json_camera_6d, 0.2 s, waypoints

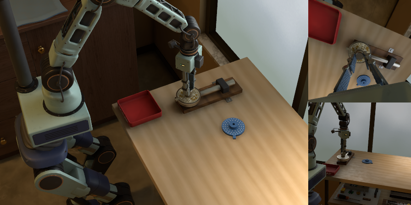R 130 -58 1935, 5 68 73, 49 -65 58, 28. Camera 2273, -4 -68 -73
{"arm": {"position": [0.130, -0.058, 1.935], "rotation": [-0.868, -0.334, 0.367, 0.494, -0.651, 0.577], "gripper": 0.028}}

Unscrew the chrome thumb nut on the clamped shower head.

{"arm": {"position": [0.130, -0.058, 1.935], "rotation": [-0.999, 0.009, 0.052, 0.028, -0.735, 0.678], "gripper": 0.024}}
